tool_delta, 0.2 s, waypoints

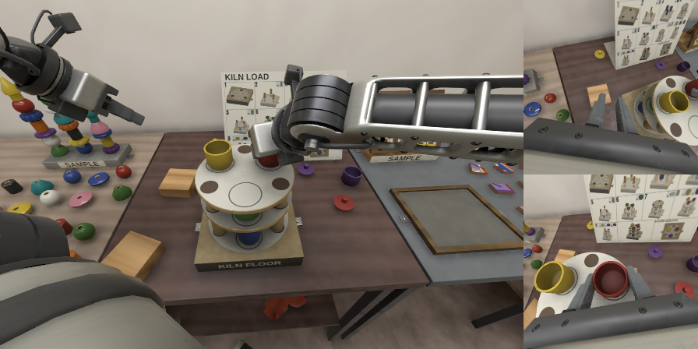R 17 251 355, -22 71 67, 95 0 31, 54. L -259 197 386, 31 76 56, 88 0 -48, 19. Base. Head 32 43. Camera 472, 0 68 74, 100 0 0

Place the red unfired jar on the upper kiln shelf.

R499500501500500500517 L500501501499499500500 B500500500 E500499
